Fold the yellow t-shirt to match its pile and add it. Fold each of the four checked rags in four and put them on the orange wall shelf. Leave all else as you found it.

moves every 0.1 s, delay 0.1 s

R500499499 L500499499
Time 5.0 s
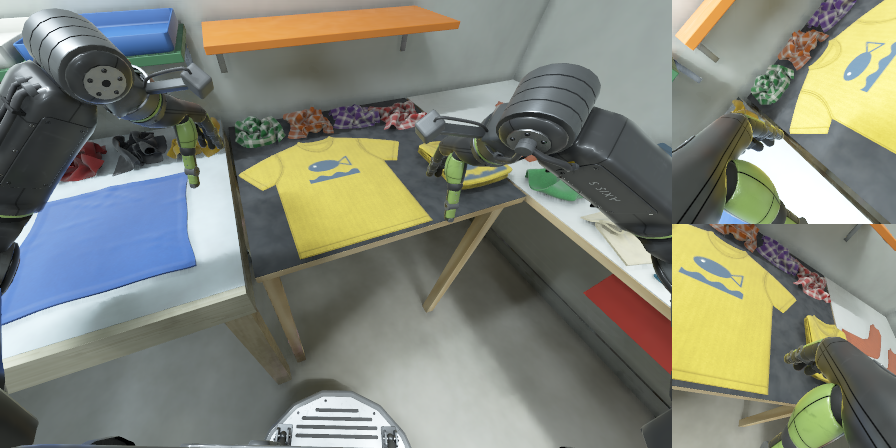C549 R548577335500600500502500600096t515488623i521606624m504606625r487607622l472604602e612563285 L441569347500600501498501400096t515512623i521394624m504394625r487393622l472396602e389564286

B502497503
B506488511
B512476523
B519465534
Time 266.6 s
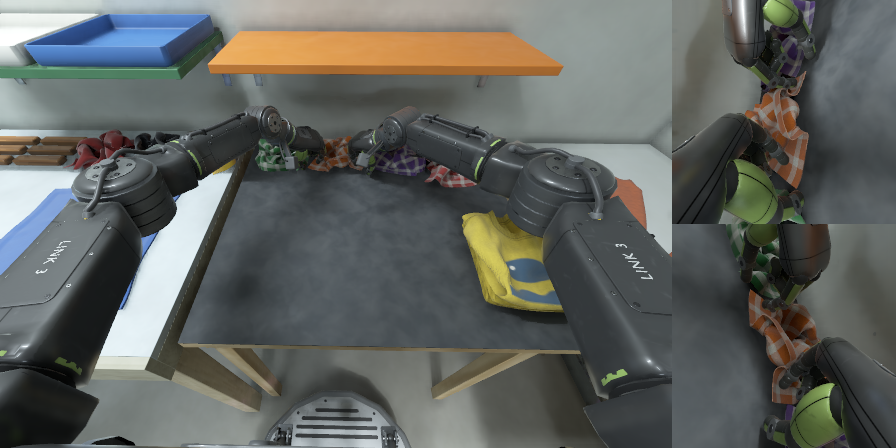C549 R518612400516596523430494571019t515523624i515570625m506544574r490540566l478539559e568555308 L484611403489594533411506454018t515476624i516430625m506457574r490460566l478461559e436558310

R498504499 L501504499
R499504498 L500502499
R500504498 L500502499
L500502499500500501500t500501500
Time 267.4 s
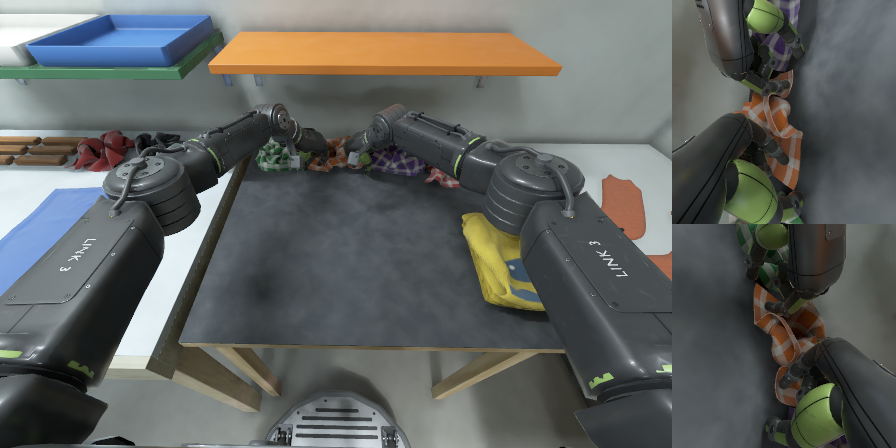C549 R518612401520596522431498572019t513523625i515570625m506544574r490540566l478539559e564556309 L484612404485593533411501455018t515476624i516430625m506457574r490460566l478461559e440558311

R499504501i500495500 L502502500
R498504501t502506500i501495500 L503502501t501496500i501505500
R498504501t502506500i501495500 L503502500
R498505501t502507500i500495500 L503502500i500504500
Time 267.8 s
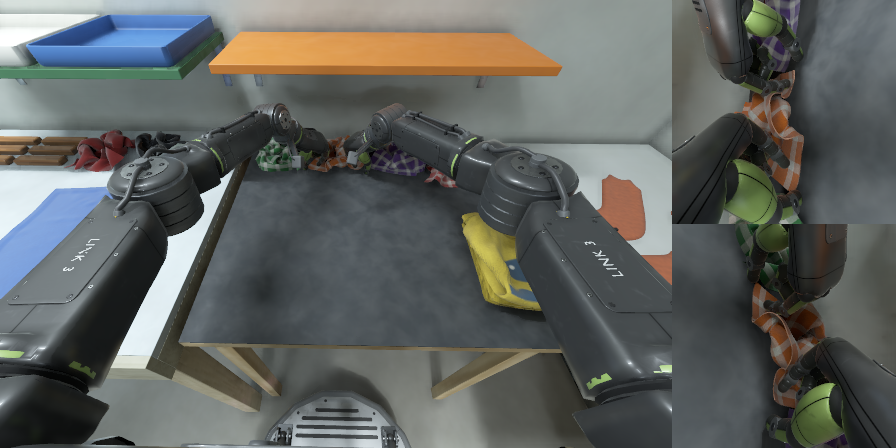C549 R517612402520596522431498572013t513526625i516564625m506543574r490540566l478539559e562556309 L485612405485593533411502455012t514473624i515436625m506457574r490460566l478461559e442559311

R497505501t502507499i500495500 L503502500t501497500i500504500
R497505501t503509499i500495500 L503502500t501496500i500504500
R497505502i500495500 L503502500i501504500
R498504501t503506500i501495500 L503502499t501496500i501504500
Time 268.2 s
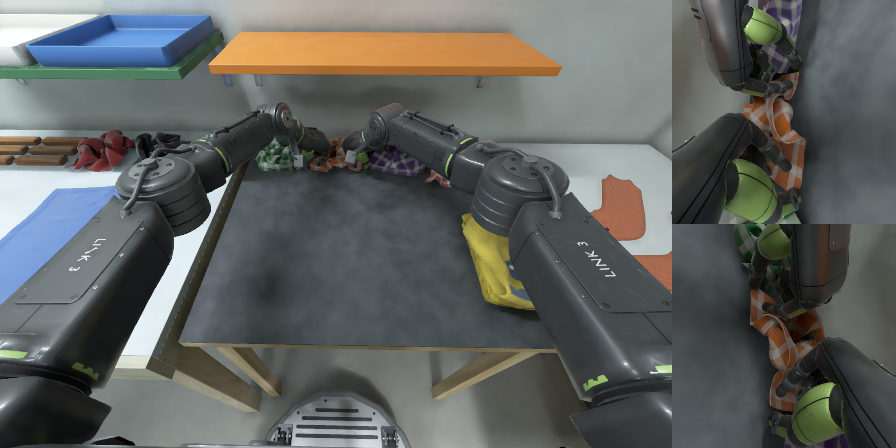C549 R516612403520596522431498572002t513532624i516556625m506544574r490540566l478539559e559557309 L486612405485593533411502455006t514470624i516441625m506457574r490460566l478461559e445559311

R498504500t502505500i500496500 L503502499t501496500i501504500
R498505500t502505500i500496500 L503502499t500496500i500504500
R498505500t502506500i501496500 L503502499t500496500i500504500
R498505500t502507499i500496499 L503502500t500496500i500503500
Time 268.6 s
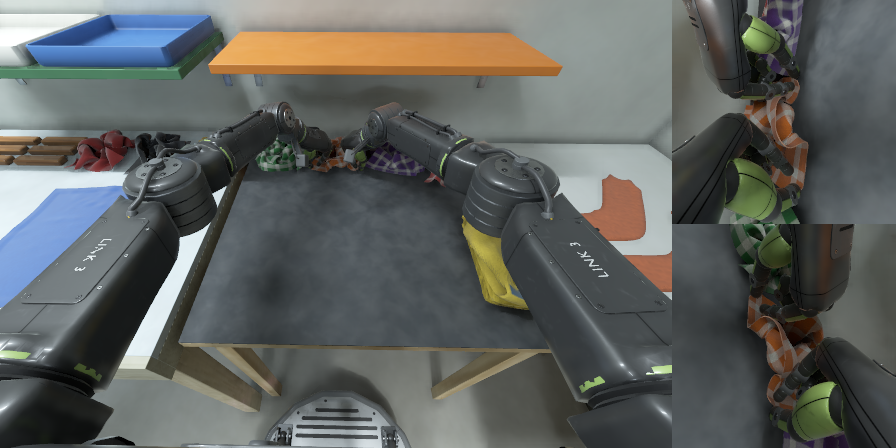C549 R515612404520596522431497572000t513535625i517552625m506544574r490540566l478539559e557557310 L487612406485593533411502455001t514467624i516445625m506457574r490460566l478461559e447559312

Rt503508500i501496499 Lt501496500i501503500
Rt503509499 L502502499t500495500i500503500
Rt503508499 Lt501495500
Rt504509499i499500500 Lt500495500i500503499
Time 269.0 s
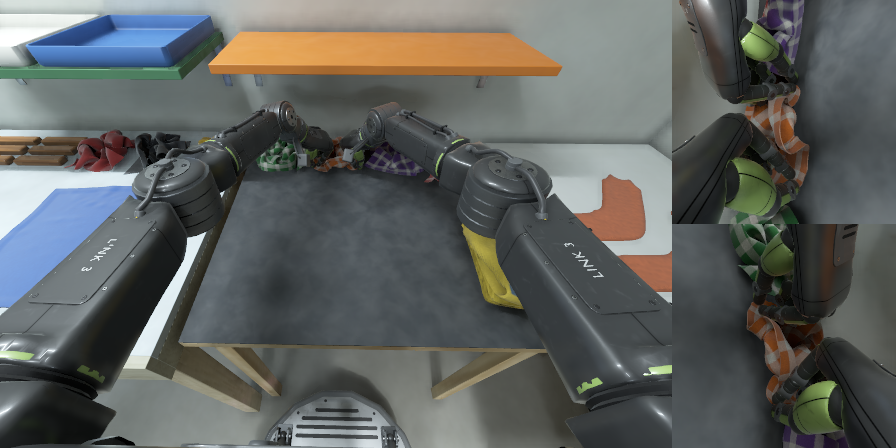C549 R515612404520596522431498572000t512539625i517549625m506544574r490540566l478539559e556557310 L488612406485593533411502455000t514463625i517450625m506457574r490460566l478461559e449559312

Rt504510497i501494498m500500499r500500499 Lt501494500
Rt505515495i502488496m500500497r500500497l501500497 Lt501493499
Rt505519493i503484494 Lt502492499
Rm500500497r500500497 Lt502492499
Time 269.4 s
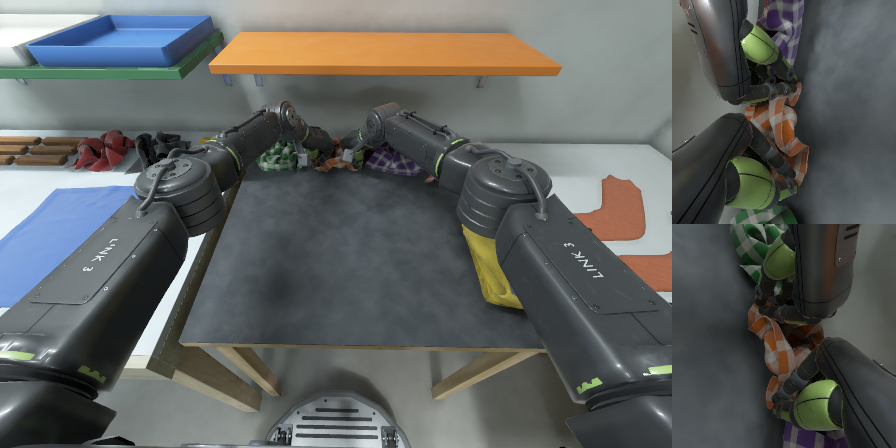C549 R515612404520596522431497572000t511541625i517548625m506544572r490540564l479539557e556557310 L488612406485593533411502455000t513460625i517450625m506457574r490460566l478461559e449559311

Rm500500497r500500497l501500498
Rt507518494m500500497l501500498
Rm500500497r500500497l500500498 Lt502491498i501505499r500500499
Rm500500497r500500497l500500498 Lt503486496i502510497m500500498r500500497l501500498
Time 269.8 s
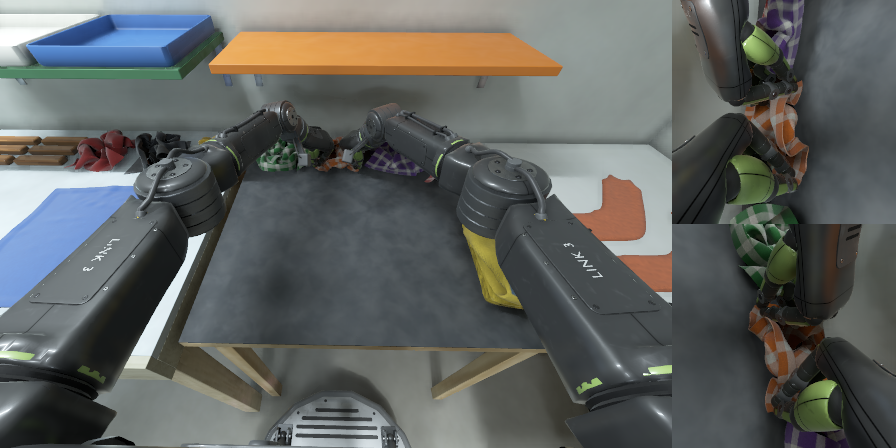C549 R515613404519596522431497572000t509541625i517546624m506544568r490540560l479540555e556557309 L488612406485593533411502455000t513459626i517449626m506457574r490460566l478461559e449559311

R501502498m500500497l500500498 L500501498t503481493i503515494m500500497
R502501498i502487494m500500497r500501498l500501498 L500500497t503480493i503517493m500500497r500500497l501499497
R502498497m500500497r500501498l500501498 L499498496500500499500m500500497r500500497
R503495495m500501498 L497495494m500500497r500500497l501500498
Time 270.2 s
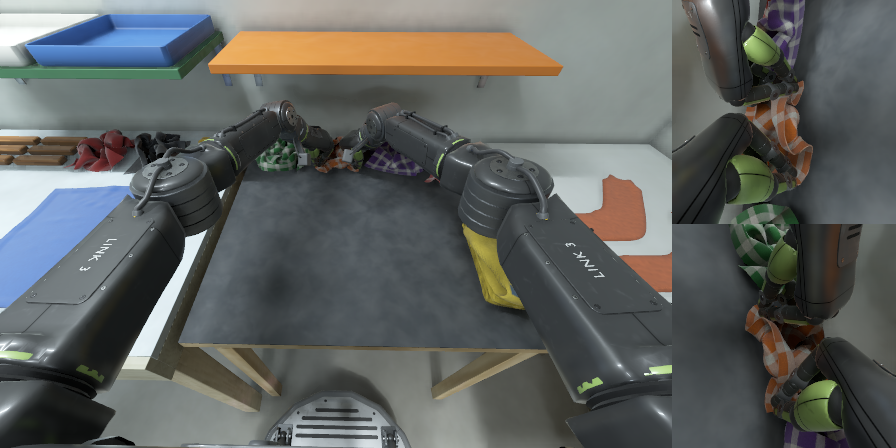C549 R515612403519596522431498572000t510542625i519547624m506544564r490540557l478540552e557557309 L488612405486593533411502455000t512457625i517449625m506456570r490460562l479460556e447559311

R503493492501500501500r500501499l500501499 L496492493501500499500t504484495i502513495m500500497r500500497l500500498
R504491489502500502500m500501499l500501499 L495491490502500498500m500500497r500500497l500500498
R506492485503500502500r499502499l500501499 L494493486502500497500t505483494i503515494m500500497l500500498e468493496
R506493483503500502500e529489496 L493494483501500496500t505482493i503516493m500500497r500499497l500499498
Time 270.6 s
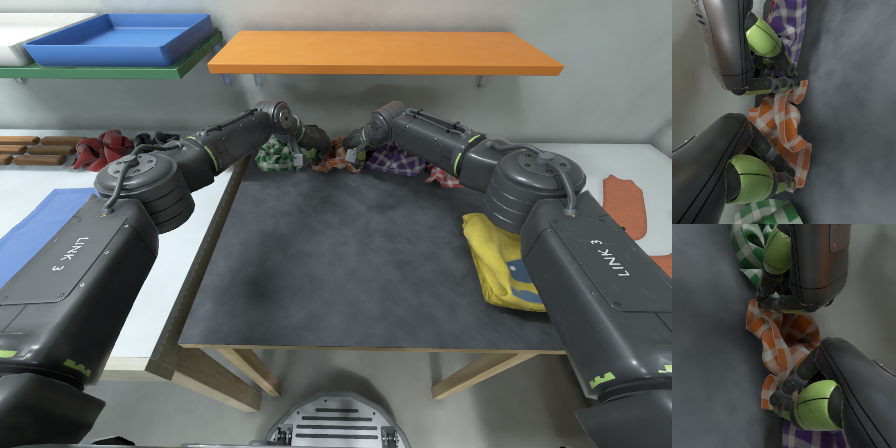C549 R517610399518595524431495572000t510543624i520547624m506545563r490541556l478542551e568554308 L486609402488593535411505455000t512457625i517449626m506456567r490460559l479460554e434556310

R505494484502500503500 L494495484501500497500i502517493m500500497l500499498
R505495487501500502500r500501500 L495495487501500498500t502501500i496500500m500499498r500498499l500499499
R503498491t504501500i497504501m500499503r500500502l501499502 L497497492t503493497i497508497m500499501r499499501l500500501
Rt504500500i498504501m500499506r500499505l501498505 Lt502500499i496502499m500500502
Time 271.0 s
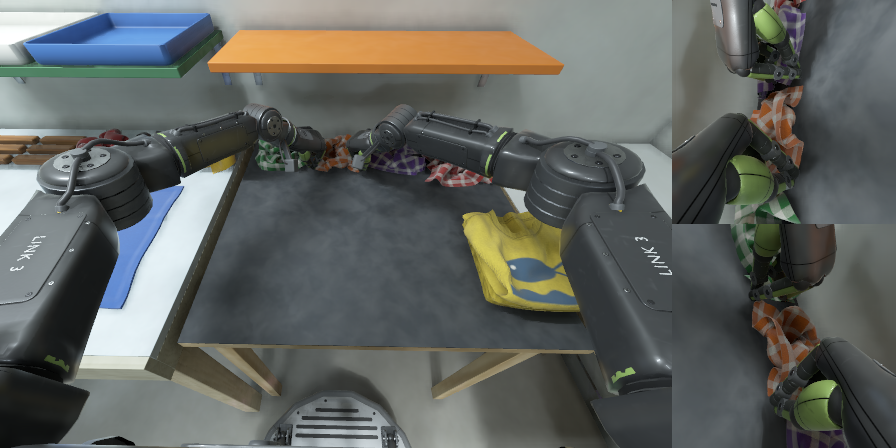C549 R518608394515595526431491572000t511542625i518550625m506544564r490542557l478541552e576550307 L484608397491593536411509455000t511457625i518449626m506455565r490458558l478459553e425553308

R500499499500500500500t504502499i499500500m500499508r500498506l501498506 Lm500501504r500500503l500501503
Rt503505498r500499505 Lt503498499i500501500m500501504r500501504l501501504
Ri500496499m500500502r500500502l500500501 Lt503499499i500498500m500500505r500501505l501501504
Ri500497499 Lt503497499i501500500m500500504r500501504l501500503
